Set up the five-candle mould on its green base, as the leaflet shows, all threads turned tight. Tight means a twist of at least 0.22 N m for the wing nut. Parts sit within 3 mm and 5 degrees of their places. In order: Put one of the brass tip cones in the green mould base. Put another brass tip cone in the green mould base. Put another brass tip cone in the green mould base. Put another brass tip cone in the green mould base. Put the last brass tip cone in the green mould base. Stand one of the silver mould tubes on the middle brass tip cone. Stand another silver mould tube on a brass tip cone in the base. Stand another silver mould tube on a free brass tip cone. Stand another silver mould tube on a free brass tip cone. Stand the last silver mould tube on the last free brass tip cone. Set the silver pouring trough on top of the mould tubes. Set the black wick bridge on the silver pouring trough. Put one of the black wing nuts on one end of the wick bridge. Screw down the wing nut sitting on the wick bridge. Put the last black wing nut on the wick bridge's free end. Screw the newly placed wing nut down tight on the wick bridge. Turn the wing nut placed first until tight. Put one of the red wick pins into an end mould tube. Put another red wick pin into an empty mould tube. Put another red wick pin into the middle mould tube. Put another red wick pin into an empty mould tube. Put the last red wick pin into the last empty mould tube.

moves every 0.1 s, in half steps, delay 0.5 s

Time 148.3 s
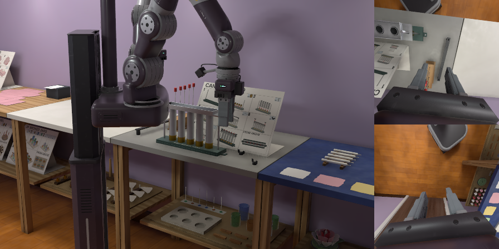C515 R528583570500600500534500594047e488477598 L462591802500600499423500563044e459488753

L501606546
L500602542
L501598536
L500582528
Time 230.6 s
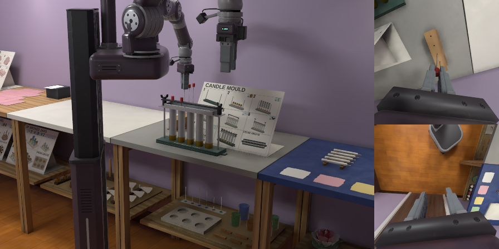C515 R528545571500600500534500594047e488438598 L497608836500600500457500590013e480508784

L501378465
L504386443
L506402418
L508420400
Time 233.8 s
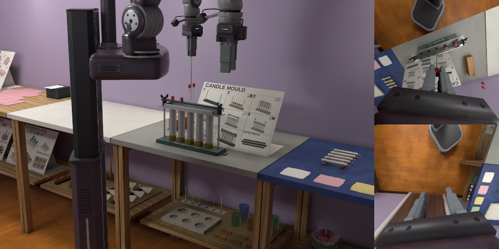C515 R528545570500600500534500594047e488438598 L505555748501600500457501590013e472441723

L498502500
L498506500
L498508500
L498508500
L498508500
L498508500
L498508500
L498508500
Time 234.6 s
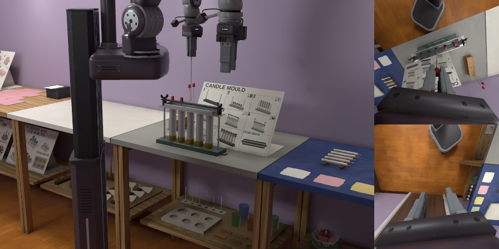C515 R528545570500600500534500594047e488438598 L504556748501600500457501590013e473442723

hold
hold
hold
L498512500
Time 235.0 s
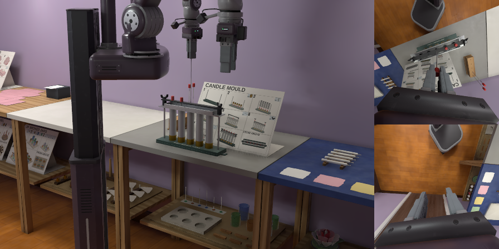C515 R528545570500600500534500594047e488438598 L504558748501600500457501590013e474442724

L498530500
L500558500
L500582500
L498602500
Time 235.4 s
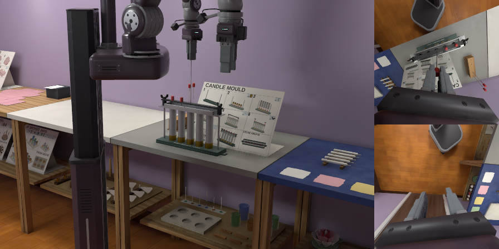C515 R528545570500600500534500594047e488438598 L504559748501600500457501590013e475443725

L498614500
L498616500
L496606501
L496588499
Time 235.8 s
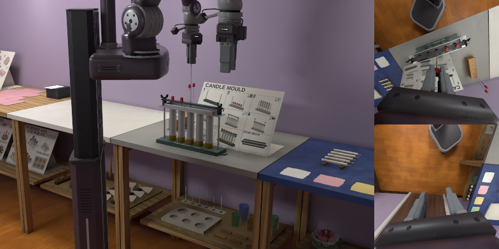C515 R528545570500600500534500594047e488438598 L504565748501600500457501590013e480446729

L496570499
L498548498
L498532498
L498518500
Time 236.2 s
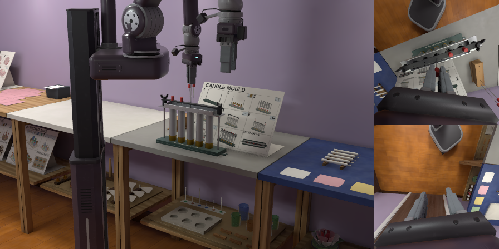C515 R528545570500600500534500594047e488438598 L505588748501600500457501590013e493463740

L498512500
hold
hold
hold
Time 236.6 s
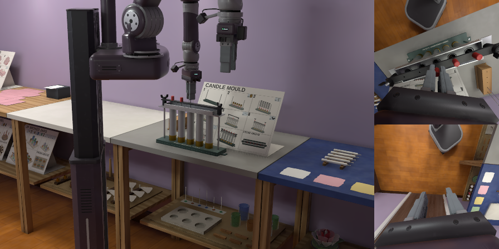C515 R528545570500600500534500594047e488438598 L505604748501600500457501590013e494478741

hold
L498500500500500500514
hold
hold
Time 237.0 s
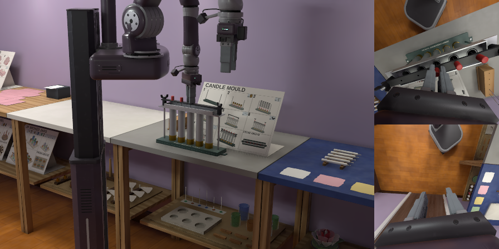C515 R528545570500600500534500594047e488438598 L505607748501600500457501590013e495481741

L498498500
hold
hold
L498484500
L498470500
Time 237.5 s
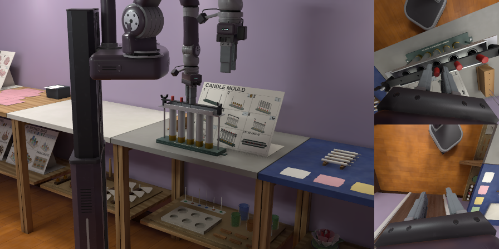C515 R528545570500600500534500594047e488438598 L505607748501600500457500590027e495481741

L499458504500504500500
L498454514500508500500
Re500502500 L497460545498518502500e513460549
Re500504500 L496468579499530504500e506472566
L494480608497542508500
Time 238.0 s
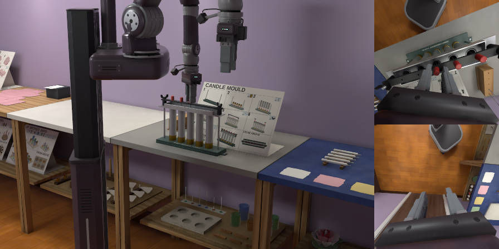C515 R528545570500600500534500594047e488438598 L505604748501600500457500590027e495479741

L492486623497552510500
L491488629499560510500
L490492627502564512500
L490494625504566512500
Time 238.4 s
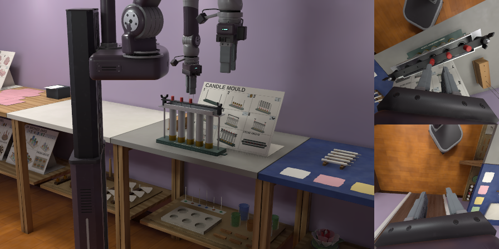C515 R528545570500600500534500594047e488438598 L504597754500600500466501594027e495472744

L492494623506566511500
L494494624506566511500
L494496624508566511500
L494498626509564509500
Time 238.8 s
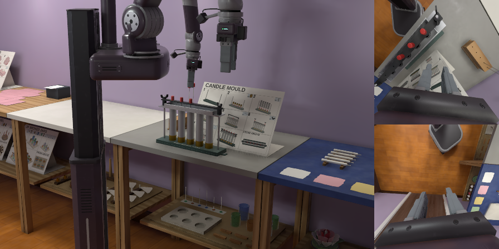C515 R528545571500600500534500594047e488439598 L503594782493600500509501600027e491473759

L493498630509564507500
L495500628509560507500
L495504620509552505500
L497512602508540503500
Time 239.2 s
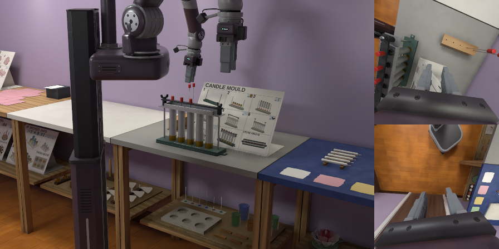C515 R528545570500600500534500594047e488439598 L503593804487599506548501588027e490478766

L497518579508528503500
L499520547506518501500
L497516523504512499500
L499508508
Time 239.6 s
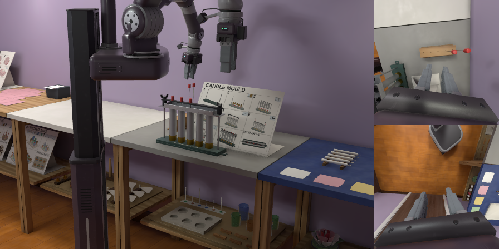C515 R528545571500600500534500594047e488439598 L502593830486598517580501560027e488487775

hold
L500500498502500500500
hold
L498498498
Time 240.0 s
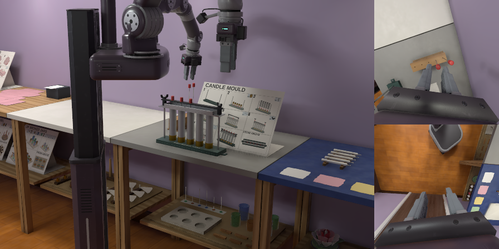C515 R528545571500600500534500594047e488439598 L502597844489597522590501544027e487499780

hold
hold
L497496496
hold
